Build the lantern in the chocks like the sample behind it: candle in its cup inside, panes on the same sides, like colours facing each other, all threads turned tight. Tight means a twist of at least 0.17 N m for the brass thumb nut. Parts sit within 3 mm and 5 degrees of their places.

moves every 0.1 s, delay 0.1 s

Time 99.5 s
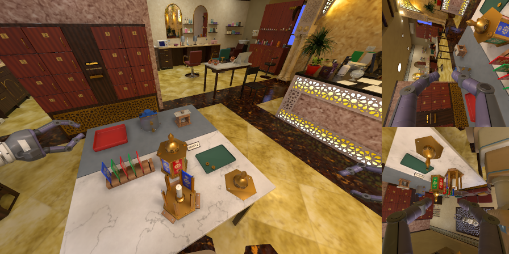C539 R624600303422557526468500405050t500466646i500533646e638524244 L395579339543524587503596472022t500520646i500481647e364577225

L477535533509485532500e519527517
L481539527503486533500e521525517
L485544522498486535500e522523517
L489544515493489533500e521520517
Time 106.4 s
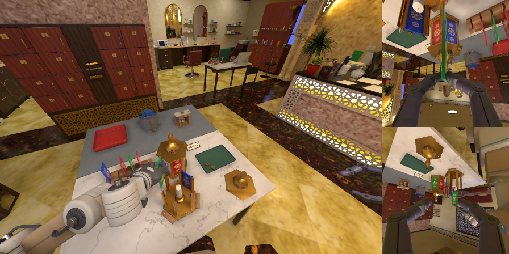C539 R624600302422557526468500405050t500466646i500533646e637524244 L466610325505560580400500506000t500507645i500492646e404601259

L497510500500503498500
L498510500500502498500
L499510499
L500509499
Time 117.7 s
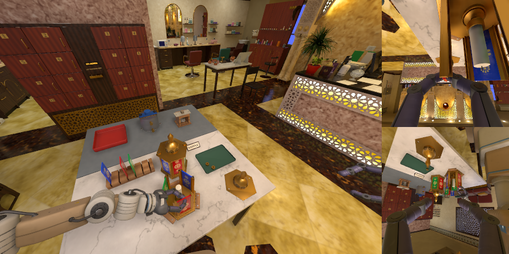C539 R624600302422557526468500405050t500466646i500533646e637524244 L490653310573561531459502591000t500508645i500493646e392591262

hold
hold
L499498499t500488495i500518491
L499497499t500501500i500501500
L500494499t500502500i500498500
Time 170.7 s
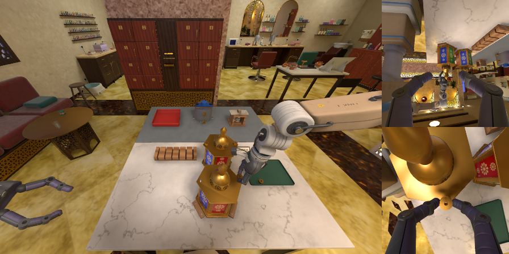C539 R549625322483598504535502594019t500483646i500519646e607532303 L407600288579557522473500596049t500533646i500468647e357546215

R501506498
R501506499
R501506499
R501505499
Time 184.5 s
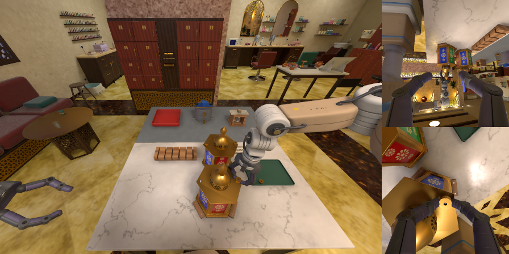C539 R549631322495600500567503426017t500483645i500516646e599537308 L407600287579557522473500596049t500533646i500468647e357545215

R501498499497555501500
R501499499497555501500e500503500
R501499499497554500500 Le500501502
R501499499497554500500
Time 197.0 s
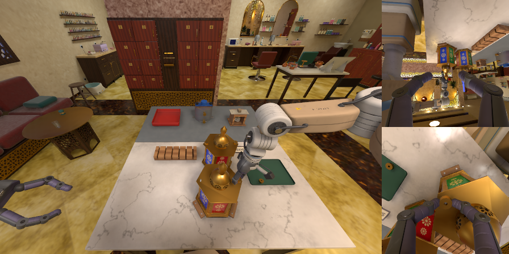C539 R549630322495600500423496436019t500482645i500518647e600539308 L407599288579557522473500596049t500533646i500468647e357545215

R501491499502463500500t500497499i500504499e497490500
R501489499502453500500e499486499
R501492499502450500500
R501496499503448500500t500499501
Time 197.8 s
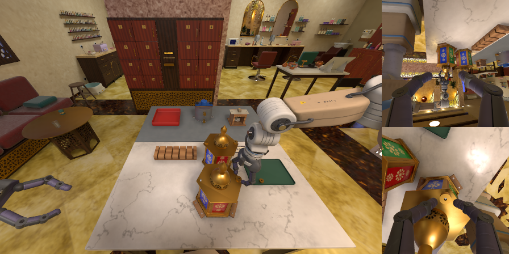C539 R549625322495600500548502412028t500477646i500522646e599532307 L407598288579557522473500596049t500533646i500468647e357545215

R501499499502447500500
R501499499503448500500
R501499499503449501500
R501500499503448501500e498494500
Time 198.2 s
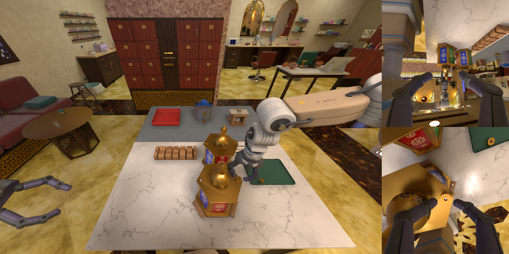C539 R549625322495600500596504473029t500477646i500523646e598531307 L407598288579557522473500596049t500533646i500468647e357545215

R502503499504448500500
R502506499505449500500
R501507498505455502500
R502506499505462503500
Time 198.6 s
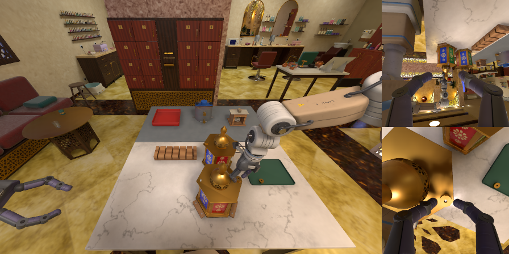C539 R549628322494600502587504549029t500477646i500523646e598530307 L407599288579557522473500596049t500533646i500468647e357545215

R502504499504474502500
R502502499503484502500
hold
hold
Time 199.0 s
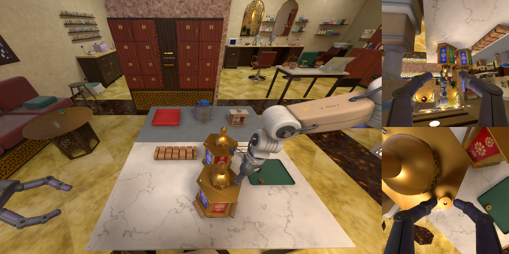C539 R549630322490599504565503576029t500477646i500523646e601532306 L407599288579557522473500596049t500533646i500468647e357545215

hold
R501498499501496501500t500504500i500496500
R501498499502493501500
R501499499501496501500t500504500
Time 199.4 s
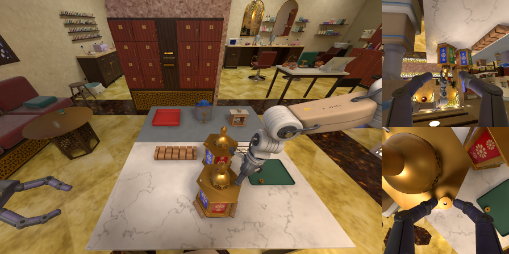C539 R549630322489599505562503578025t500479646i500521646e602532306 L407599288579557522473500596049t500533646i500468647e357545215

Rt500499500i500496500
R501499499500501500500t500504499i500494498
R501499499499503500500t500514495i500480492
R500499499498508499500t500523490i500469484
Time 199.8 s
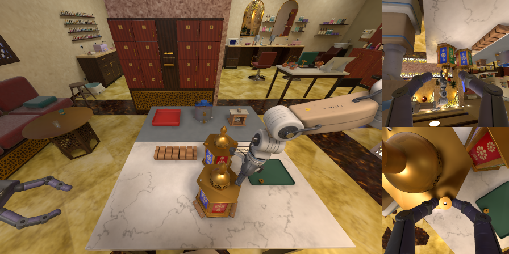C539 R549630322488599505561503579021t500480646i500518646e602532306 L407599288579557522473500596049t500533646i500468647e357545215

R500499499497517498500t500524488i500466482
R501498499496530497500t500524488i500465481e489498505
R501498499495541497500
R501498499495546499500
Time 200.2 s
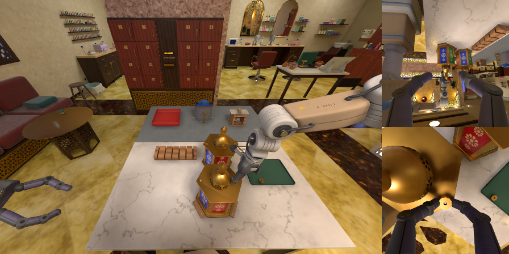C539 R549629322493600503585504553017t500483645i500517645e599531307 L407598287579557522473500596049t500533646i500468647e357545215

R501498499495549500500i500467482
R501498499496551500500e497504502
R501499499497550500500
R501499499498550500500
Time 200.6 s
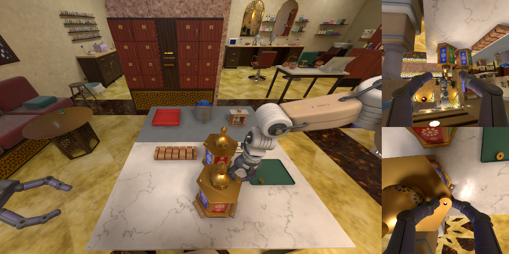C539 R549630322495600500598505481017t500483645i500517645e598534308 L407599287579557522473500596049t500533646i500468647e357545215

R501498499498550500500
R501498499498550500500e501501500
R501499499498550500500
R501498499498550500500
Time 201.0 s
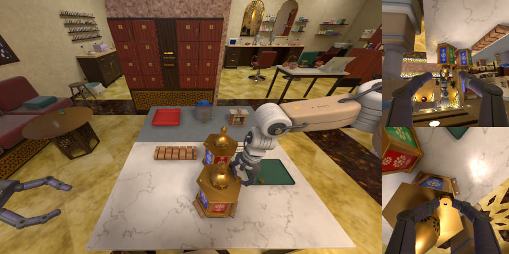C539 R549629322496600500557503418017t500483645i500517645e598535308 L407598287579557522473500596049t500533646i500468647e357545215

R501498499497550501500
R501499499497549501500
R501499499497549500500
R501499499497550500500e498501501
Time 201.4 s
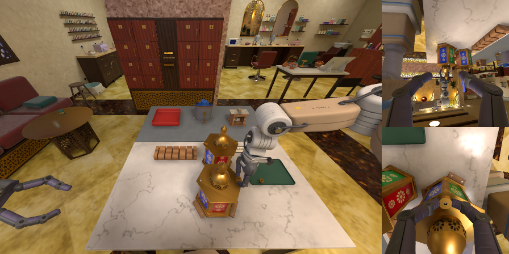C539 R549629322495600500486499401017t500483645i500517645e599537308 L407598287579557522473500596049t500533646i500468647e357545215

R501499499498550500500
R501498499498542500500
R501498499498533500500
R501499499499519500500
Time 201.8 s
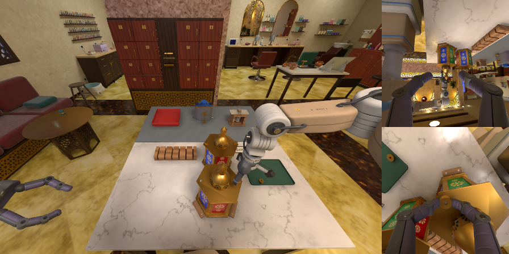C539 R549630322495600500426496432017t500483645i500517646e600539308 L407599287579557522473500596049t500533646i500468647e357545215

hold
hold
R500498498500499501500t500517493i500473488
R500498498500496501500t500506498i500490497
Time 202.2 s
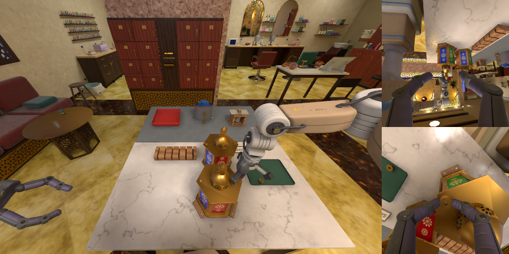C539 R549630322495600500420496440017t500483645i500517646e600540308 L407599287579557522473500596049t500533646i500468647e357545215

R500496498500486500500t500499500i500501500
R500494498501475500500t500497500i500503500
R500491498502463500500
R501489498503453500500
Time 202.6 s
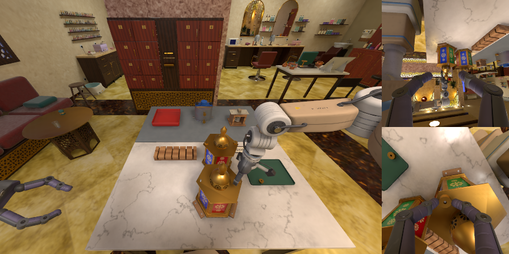C539 R549629322495600499440497420023t500479645i500519646e599539308 L407599287579557522473500596049t500533646i500468647e357545215

R501492499503450500500e497490500
R501496499502448500500t500499500i500502500e498491500
R502498499502448500500t500498500e498494500
R502499499503448500500t500498501i500502501
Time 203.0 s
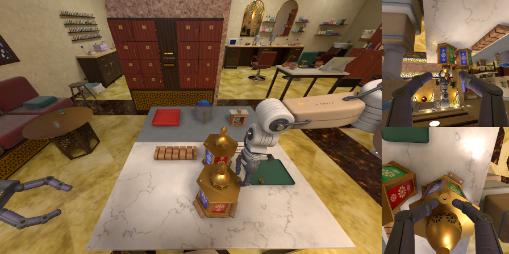C539 R549626322496600500513500401025t500479645i500521646e599535308 L407599288579557522473500596049t500533646i500468647e357545215

R501499499503449500500t500498501
R501499499503449500500i500501500
R501499499503448501500
R501499500503447501500e499493499
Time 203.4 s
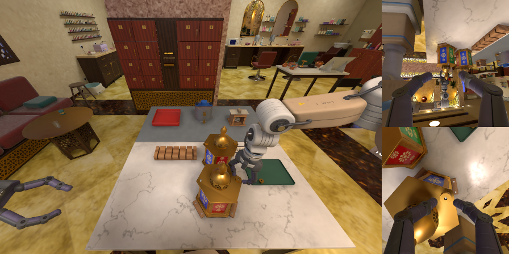C539 R549626322495600500579504438029t500477646i500522647e599534308 L407599288579557522473500596049t500533646i500468647e357545215

R502499500503448500500
R501499499503447500500
R501502498503448500500
R502506498504450501500
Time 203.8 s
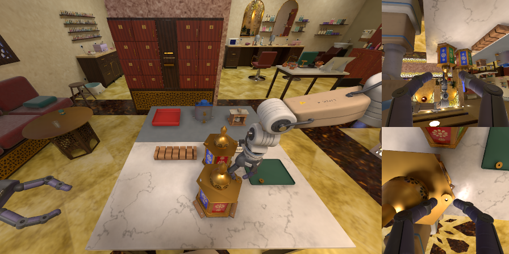C539 R549626322495600501599505514029t500477646i500522646e598531307 L407598288579557522473500596049t500533646i500468647e357545215

R502508499506454502500
R502506499506462503500e507501497
R502504498504475502500
R501502499503485502500
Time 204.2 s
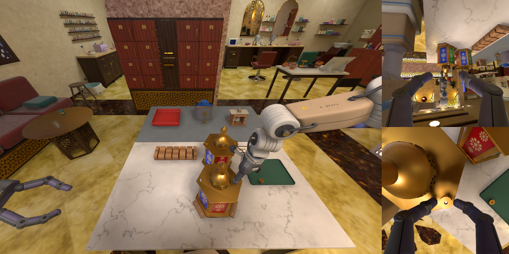C539 R549629322491599504571504570029t500477646i500522646e600532307 L407598288579557522473500596049t500533646i500468647e357545215

R501501499502493501500
hold
hold
hold
R502498500500496501500t500505500i500496500
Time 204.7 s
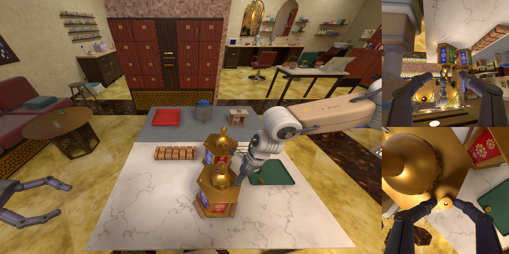C539 R549630322489599505564503577029t500477646i500522646e602532306 L407599288579557522473500596049t500533646i500468647e357545215

R502498500500494501500
R502498500t500505500i500496500
Rt500499500i500496500
Rt500509497i500488496
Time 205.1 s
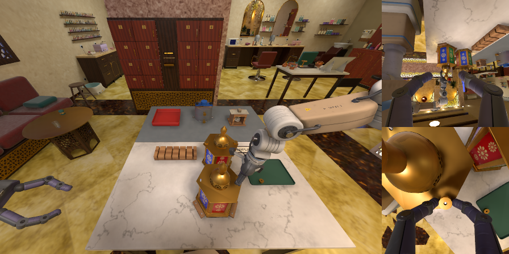C539 R549630322488599504560504580023t500480646i500520647e602532306 L407599288579557522473500596049t500533646i500468647e357545215

R501499499500502500500t500519492i500475489
R501499499498509499500t500527487i500466481
R501499499497517498500
R501499499495530497500t500526487i500466481
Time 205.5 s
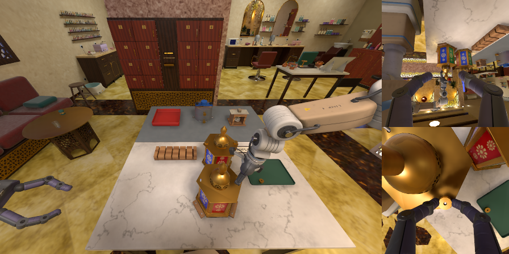C539 R549630322489599504565504576018t500482646i500517646e602532306 L407599288579557522473500596049t500533646i500468647e357545215

R501498499494541497500
R501498500495546498500t500525488
R501498499496549500500e499502501
R501498499497550500500
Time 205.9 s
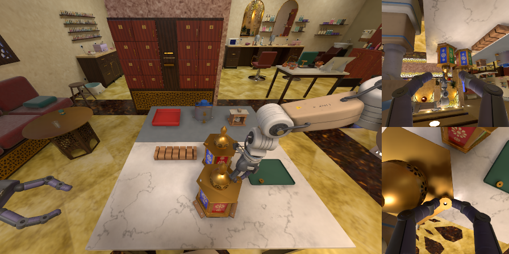C539 R549630322494600500596505528017t500483645i500517645e598534308 L407599288579557522473500596049t500533646i500468647e357545215

R502498499497551500500
R502498499497550500500
R501499499498550500500
R501498499498549500500e501502500
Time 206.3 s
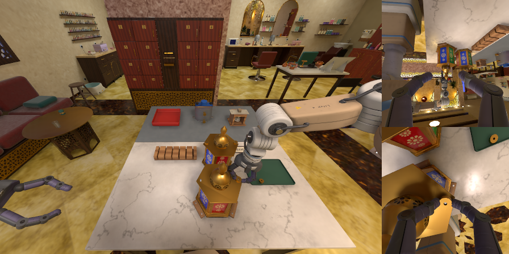C539 R549630322495600500588505453017t500483645i500517645e599535308 L407599287579557522473500596049t500533646i500468647e357545215

R501498499498550501500
R501499499497549500500
R501499499497551500500
R501498499497551500500
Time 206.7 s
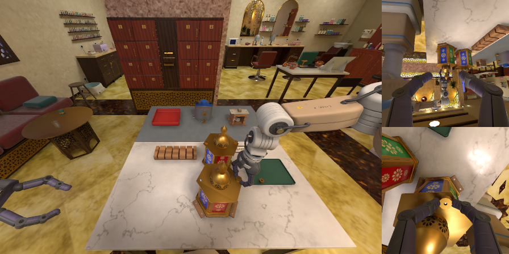C539 R549629322495600500533502406017t500483645i500517645e600537308 L407598287579557522473500596049t500533646i500468647e357545215

R501498499498550500500e499501501
R501499499498550500500
R501499499497550500500
R501498499497542501500
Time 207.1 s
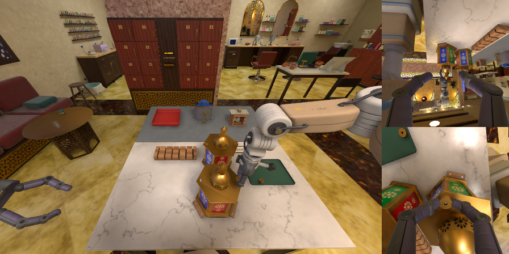C539 R549630322495600501458499409017t500484645i500517646e600539308 L407599287579557522473500596049t500533646i500468647e357545215

R501499499498534501500
R501499499499519500500
R501498499500507500500
hold
